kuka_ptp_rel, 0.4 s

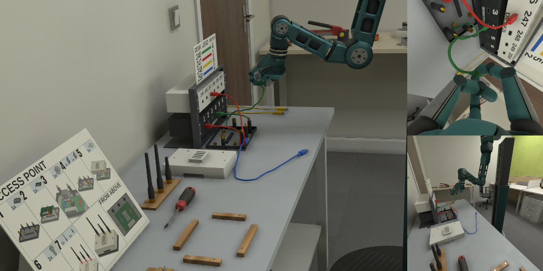R joints -40 8 114 -1 -113 61, 440 191 987, 69 -17 -70, 63 -34 70, 23, tips 0 30 106, 12 7 150, -13 8 151. Torso joints 792. Base. Camera -857 1804 1556, 66 -67 -34, -73 -68 -8

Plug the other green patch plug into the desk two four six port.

PTP_REL {A1 1.06, A2 4.67, A3 -6.69, A4 -0.02, A5 -0.07, A6 -29.14}
GRIP(8.0)
